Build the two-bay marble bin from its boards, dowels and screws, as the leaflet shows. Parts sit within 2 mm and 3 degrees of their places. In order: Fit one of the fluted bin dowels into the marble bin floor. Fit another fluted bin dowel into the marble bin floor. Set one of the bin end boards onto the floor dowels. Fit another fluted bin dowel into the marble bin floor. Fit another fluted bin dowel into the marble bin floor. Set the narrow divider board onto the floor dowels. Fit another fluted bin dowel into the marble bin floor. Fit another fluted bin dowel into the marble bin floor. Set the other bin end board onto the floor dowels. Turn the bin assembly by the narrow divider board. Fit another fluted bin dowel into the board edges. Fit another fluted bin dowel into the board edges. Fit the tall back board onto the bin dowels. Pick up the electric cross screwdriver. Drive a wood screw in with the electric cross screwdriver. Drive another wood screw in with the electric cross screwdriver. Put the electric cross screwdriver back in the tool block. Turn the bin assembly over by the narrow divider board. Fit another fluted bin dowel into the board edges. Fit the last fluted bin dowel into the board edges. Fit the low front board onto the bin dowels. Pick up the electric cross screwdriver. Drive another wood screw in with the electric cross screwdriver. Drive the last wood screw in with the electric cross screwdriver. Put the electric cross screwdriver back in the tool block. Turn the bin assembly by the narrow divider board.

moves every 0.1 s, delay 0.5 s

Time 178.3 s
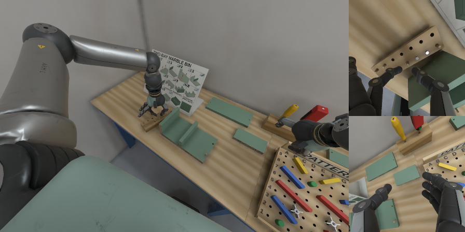C550 R605601310525582551555531423067t500457644i523542646m500542647r477541646e634521222 L478640370500600500600500500020t500519645i523398629m500482647r477398629e418536340

hold
hold
L500505499
L500509499
L500511499
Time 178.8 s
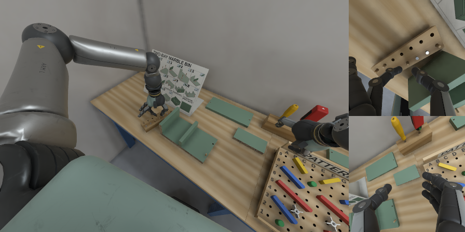C550 R605601310525582551555531423067t500457644i523542646m500542647r477541646e634521222 L478640370500600500600500500020t500519645i523398629m500482647r477398629e418536340

L500511499
L499510499
L499508499
L500505499
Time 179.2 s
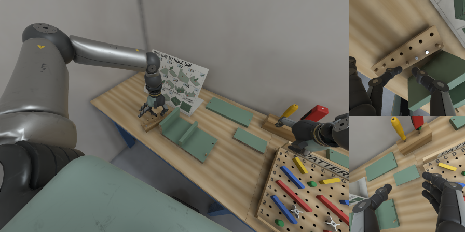C550 R605601310525582551555531423067t500457644i523542646m500542647r477541646e634521222 L478641370500600500600500500020t500519645i523398629m500482647r477398629e418537341

L500503499
hold
hold
hold
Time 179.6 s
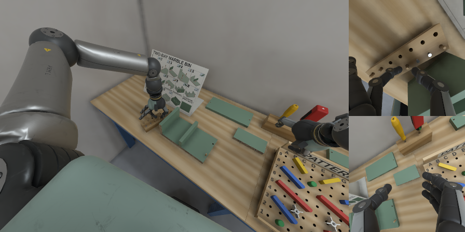C550 R605601310525582551555531423067t500457644i523542646m500542647r477541646e634521221 L478646370500600500600500500020t500519645i523398629m500482647r477398629e419539341

Lt500497500m500504500
L500499500500501500500t500495500m500505500
Lm500505500
L500499499500499500500t500495500m500505500
